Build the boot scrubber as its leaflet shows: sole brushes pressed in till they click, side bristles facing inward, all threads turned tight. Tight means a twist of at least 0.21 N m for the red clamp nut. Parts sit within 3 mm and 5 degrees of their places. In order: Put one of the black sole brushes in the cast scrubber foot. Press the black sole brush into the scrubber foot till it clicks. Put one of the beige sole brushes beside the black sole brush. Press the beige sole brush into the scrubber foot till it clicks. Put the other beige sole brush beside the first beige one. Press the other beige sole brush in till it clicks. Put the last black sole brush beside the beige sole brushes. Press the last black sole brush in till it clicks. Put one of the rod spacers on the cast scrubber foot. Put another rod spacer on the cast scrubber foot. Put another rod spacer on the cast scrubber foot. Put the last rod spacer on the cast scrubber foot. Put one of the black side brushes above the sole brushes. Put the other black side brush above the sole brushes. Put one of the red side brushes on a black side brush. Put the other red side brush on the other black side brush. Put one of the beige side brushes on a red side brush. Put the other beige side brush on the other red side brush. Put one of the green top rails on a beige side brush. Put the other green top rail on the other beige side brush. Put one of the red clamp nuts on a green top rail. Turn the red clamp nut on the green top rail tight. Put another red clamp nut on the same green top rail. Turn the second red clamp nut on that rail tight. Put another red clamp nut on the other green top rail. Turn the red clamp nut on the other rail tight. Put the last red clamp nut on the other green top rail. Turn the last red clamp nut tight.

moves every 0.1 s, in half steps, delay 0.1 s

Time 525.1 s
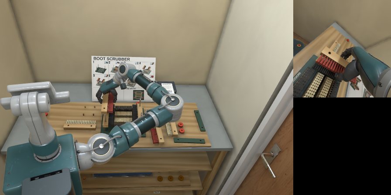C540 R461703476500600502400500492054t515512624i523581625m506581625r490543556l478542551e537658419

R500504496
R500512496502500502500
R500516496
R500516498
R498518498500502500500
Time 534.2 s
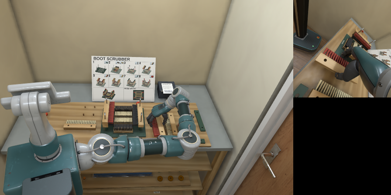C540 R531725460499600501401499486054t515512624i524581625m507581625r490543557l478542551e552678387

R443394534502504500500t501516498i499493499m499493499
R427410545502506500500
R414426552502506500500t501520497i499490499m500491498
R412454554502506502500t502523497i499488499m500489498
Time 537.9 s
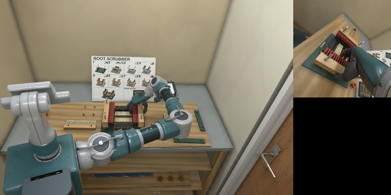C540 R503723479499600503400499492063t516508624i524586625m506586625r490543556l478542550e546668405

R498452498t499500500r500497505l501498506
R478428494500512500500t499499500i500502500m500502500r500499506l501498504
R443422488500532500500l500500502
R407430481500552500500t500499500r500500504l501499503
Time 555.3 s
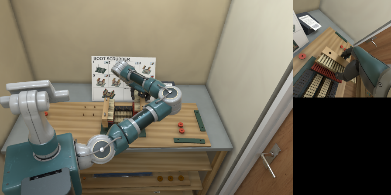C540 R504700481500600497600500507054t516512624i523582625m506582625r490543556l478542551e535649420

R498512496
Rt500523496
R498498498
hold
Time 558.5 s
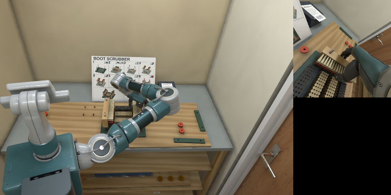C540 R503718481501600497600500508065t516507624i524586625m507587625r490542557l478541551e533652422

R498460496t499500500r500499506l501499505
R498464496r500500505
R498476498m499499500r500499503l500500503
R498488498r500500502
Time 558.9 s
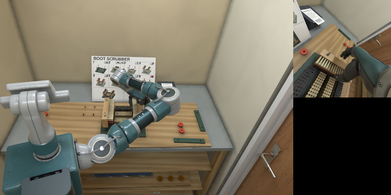C540 R503711481501600497600500508065t515507624i524587625m507587625r490540563l478540557e534651421

Rr500500502l500500502
hold
Rl501500501
hold
Rt500498500i499503500m500495499
Rt500492501i496509501m499478490
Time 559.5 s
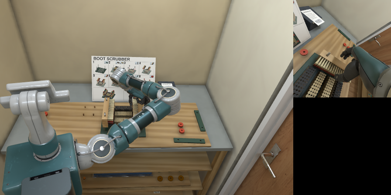C540 R503710481501600497600500508064t515507624i524587625m506586625r490540566l479539559e534651421

Rt500486500i494515500m499464472
Rt500484498i493515498m500465460
Rm501480461
Rm501493480
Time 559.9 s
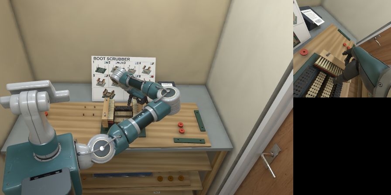C540 R503710481501600497600500508068t515492624i518603625m505547591r490540566l479539559e534651421

Ri498501499m501498493
Rm500500496
hold
Ri500503499 B500500499
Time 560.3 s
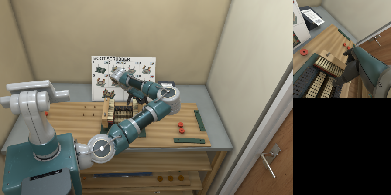C540 R503710481501600497600500508069t515488623i515602625m506544576r490540566l479539559e534651421

B501496491
B503488476
B506478457
B508471442
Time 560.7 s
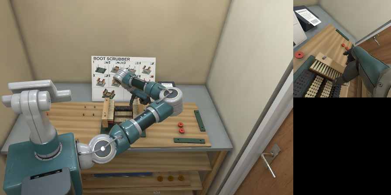C540 R510710480501600497600499504070t515488623i515604624m506544574r490540566l479539559e537651420

B508467433
B508466432
B507469438
B506476450
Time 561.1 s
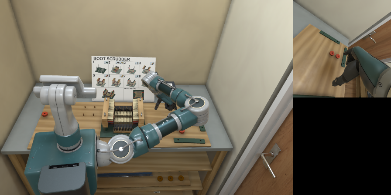C540 R547711471500600497599500486071t515488623i515604624m506544574r490540566l479539559e561651408

B504485468
B502494487
hold
hold
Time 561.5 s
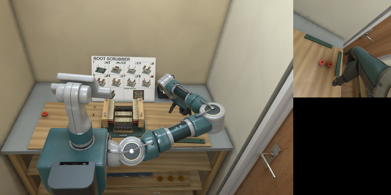C540 R562710465499600497598500478071t515488623i515604624m506544574r490540566l479539559e573651399

hold
hold
hold
hold
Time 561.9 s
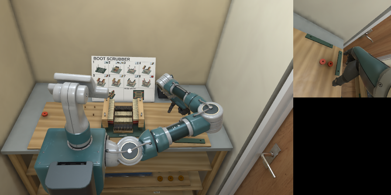C540 R561710466500600497598500478071t515488623i515604624m506544574r490540566l479539559e573651399

hold
hold
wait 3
R521502512500496500500
R544506525502490500500
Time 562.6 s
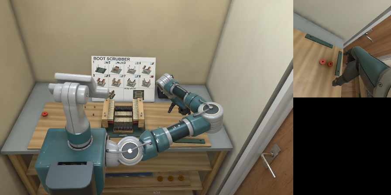C540 R561710466500600497598500478071t515488623i515604624m506544574r490540566l479539559e573651399

R569520539502486500500
R581534548502482500500e506532498
R588546553502482500500e504538506
R588552553504482500500e501536508
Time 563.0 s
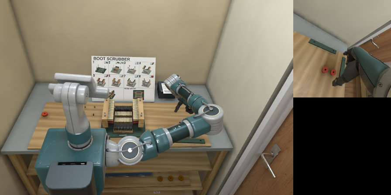C540 R574714473499600497599500487071t515488623i515604624m506544574r490540566l479539559e574654399

R589554551504482498500
R585554548504482498500
R571548541504484498500
R556542534504486498500t500509502i500497501
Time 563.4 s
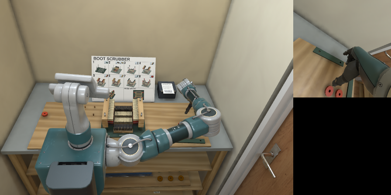C540 R592726484499600498600501499071t515488623i515604624m506544574r490540566l479539559e573659403

R538536523504490500500t500514501i500492501
R523528514t500515499i500488501
R508514505t500513493i500490500
Rt500512486
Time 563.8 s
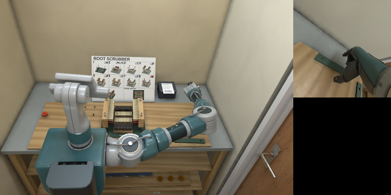C540 R602734489499600500600501506053t515501624i515595627m506544574r490540566l479539559e571662406

R498498498t501511485i500493491
R498498498t501509489i500489484
Ri501490483
Ri501492490
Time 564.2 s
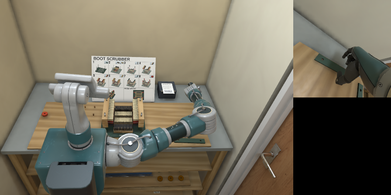C540 R602734489499600500600501506032t516516608i515582618m506544574r490540566l479539559e571662407

Rt501505498i500500502
R496496498t501512497i501492503m500500497r500500498l500500498
Rt500503499i501495497m500500499r500501500l500499500
Rt500508498i502486491m500500498r500500498l500500499
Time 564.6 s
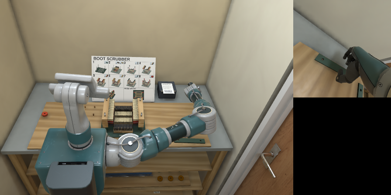C540 R602734489499600500600501506022t517523605i516576612m506544574r490540565l479539559e571662407

R496498496t502515495i504481487m500500497r500500497l500500498
Rt500494502i499506501m500500502r500500501l500500501
Rm500500502
Ri497515506m500500503r500500502l500500502
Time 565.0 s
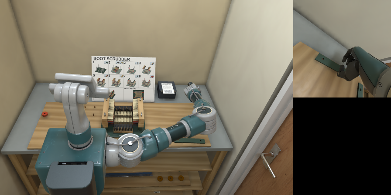C540 R602734489499600500600501506003t518534603i519560602m506544571r490540563l479539557e571662407

Ri499505501m500500501r500500501
R498506498t500498500
R498522498
R498538498
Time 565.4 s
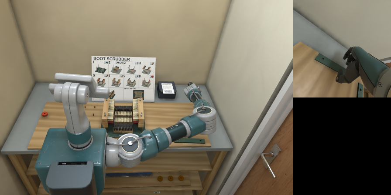C540 R602734489499600500600501506024t517520607i516574608m506544574r490540566l478539559e571662407

R498546498
R498546498
R498540498
R498532498
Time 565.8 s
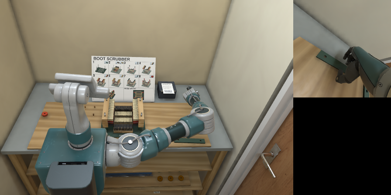C540 R602743489499600500600501506025t517519607i516574608m506544574r490540566l478539559e570665409

R498522498
R498512498
R496504498
hold
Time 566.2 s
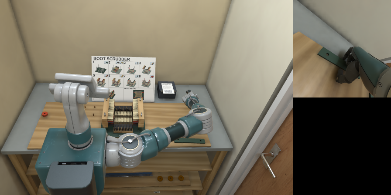C540 R602749490499600500600501506025t516519606i516574608m506544574r490540566l478539559e569667411

hold
R498500498500498498500t500504500i500495500
hold
Ri501495500
Ri500500499
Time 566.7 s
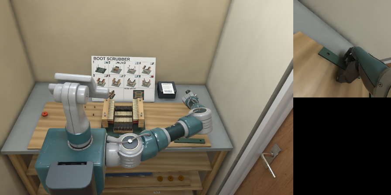C540 R602749490500600501600500507022t516521606i516572608m506544574r490540566l478539559e569667410

Rt501503500
Ri500501500
Rt501503500
Rt501503500
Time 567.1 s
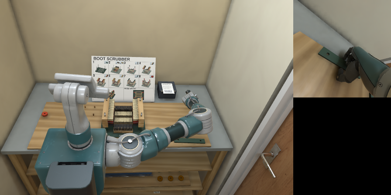C540 R602749490500600501600500507019t517524606i517573608m506544574r490540566l478539559e569667410

hold
hold
Rt501503501
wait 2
Rt500506498i501491497m500500499r500500499
Rt502515494i503482492m500500497r500500497l501500498
Rt503523489i505475486
R494494496t503520491i505477488m500500497r500500497l501501497
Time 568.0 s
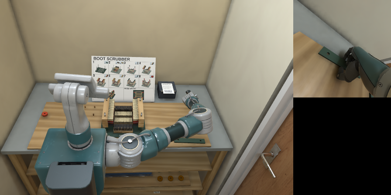C540 R602749490500600501600500507013t517529605i517571607m506544573r490540565l479539559e569667410

R494484496t503521491i505477488m500500497r500500497
R492472495m500500497l501500498
R496464498t502522488i504480491m500500497r500500497l500500498
R498462498t502522487m500500497l500500498
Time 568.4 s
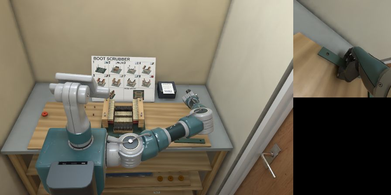C540 R602747489500600500600500507012t518529607i517567606m506544569r490540561l479540556e570666409

R500464498t502521486i503484493m500500497r500501497l500500498
R498470498t502520487i502487495m500500497r500501497l500501498
Rt501517489i501489497m500500497l500501498
R496492498t501515490i501491498m500501498r499501498l500501498
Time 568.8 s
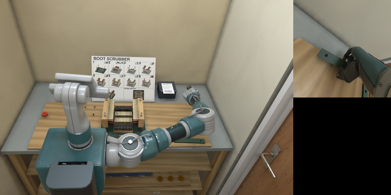C540 R602740489500600500600500507011t518528608i518565605m506544565r490541558l479540553e571665408

Rt501513492i501493499m500501498
Rt501510493i501495499r500501499l500501499
R496494498t500508495i500497500r500502499
R480476495500500502500t500507495i500497499
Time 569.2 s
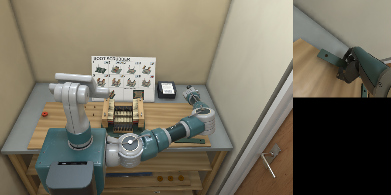C540 R602740489500600500600500507013t517528607i518567607m506545563r490542556l478541551e571664407

R458456493502500502500
R425442489504502504500t501509495i501493497
R397440487504502506500t501511495i501490497
R379444485503500508500t502513494i502488495
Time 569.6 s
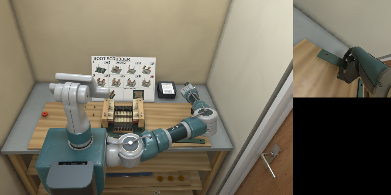C540 R594733489498600502600502506013t517529605i517568607m506545562r490543556l478542551e572663404

R375450485503500508500e498482502
R373456483503500508500t502516493i502486495e496480506
R371458485503500510500e491482515
R371462485503500510500e486488525
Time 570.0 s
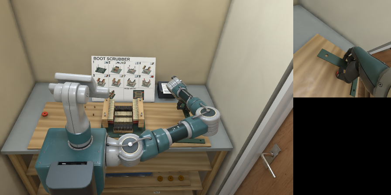C540 R569722486493600505600506506013t517528606i517567607m506545562r490543556l478542551e572659403

R371464485503500510500e482484531
R369466482503500508500t502515493i502489496e477480536
R367468482503500508500t502514493i502490497e473476540
R367470482503500510500t502513493
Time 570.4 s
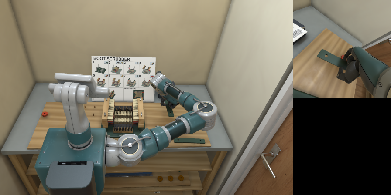C540 R544715484487599508599512506013t517528606i517567607m506545562r490543556l478542551e569656409

R369474484503500510500t501512494i501491497
R383478486501502508500i501491497
R403486487502500506500i501492497
R429496489502500506500t502511495i501492498
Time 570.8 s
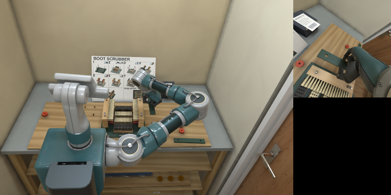C540 R518710481482598511598518506013t517528606i517567608m506545562r490543556l478542551e562652419

R450502492e480492521
R472502494
hold
R496498498500500502500t501510495i501492497
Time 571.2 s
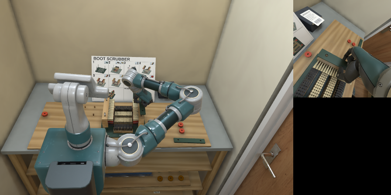C540 R507710480479597512598520506013t518528606i517568608m506545562r490543556l478542551e557650424

hold
Ri501493497
R498500498
R496506500502500498500
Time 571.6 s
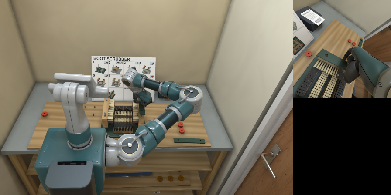C540 R507710480478597512598521506013t518528606i517568608m506545562r490543556l478542551e557650424

R496512500502502496500t501511494i501491497
R496516498t501512494i501490497
R498516498t501513494
R498518498
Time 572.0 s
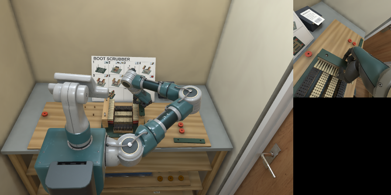C540 R506712480480597513598519506013t517528606i517568608m506545562r490543556l478542551e556651425

R500520498i502490496
R498520498
R498518498
R498516498
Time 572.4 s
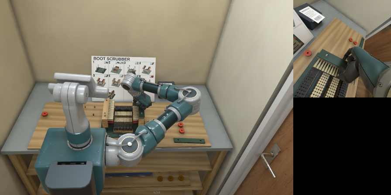C540 R507716480480597513598519505013t517529606i517568608m506545562r490543556l478542551e556653425

R498512496
Rt502514494i502489497
Rt502516493i502487496
Rt502517493i502486496
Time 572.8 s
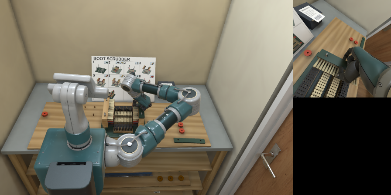C540 R506717480480597513598519506013t518528605i518568607m506545562r490543556l478542551e556654426

hold
R500508498500500500500
R498498496506500500500
R498488496512500503500
R496494496510500503500t501516493i501487496
R496504496t501514493i501488496
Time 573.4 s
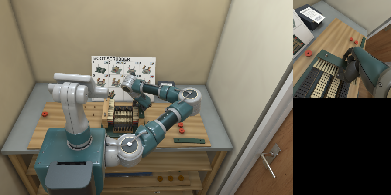C540 R506717480479596517598520506013t518528606i518567608m506545562r490543556l478542551e558654424

R496512496502500500500t501513493i501490496
R498510498t501512494i501491497
R498506498t501511495i501492498
Rt502511494
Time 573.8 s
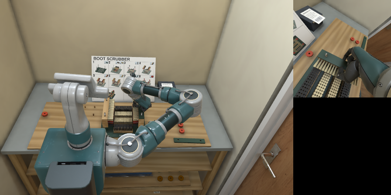C540 R506718480479596519598520507013t517528607i517567607m506545562r490543556l478542551e558655424

Rt502512494
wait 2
Rt501507497i501496500
Rt500501500i500499500
Rt500499500i500501500
Rt500498500i500502500
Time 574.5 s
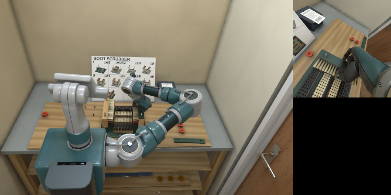C540 R506718480479596519598520507014t517527607i517567607m506545562r490543556l478542551e558655424

Rt500497500i500502500
Rt500497501i500503501
Rt499494500i499506501m500499504r500499502l500499501
Ri498507502m500498507r500498506l501498505
Rt499497499i498508502m500498508r500498504l500499504
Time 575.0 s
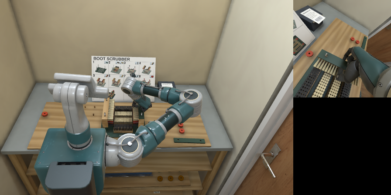C540 R506718480479596519598520507018t517523607i518569606m506544563r490543556l478542551e558655424

Ri499507503m500500506r500497504l501498504
R500490496i499503502m500501505r500498504l501498503
R504462494500498500500i500498500l501499503e507484488
R523450486498484498500t500499500e525480466
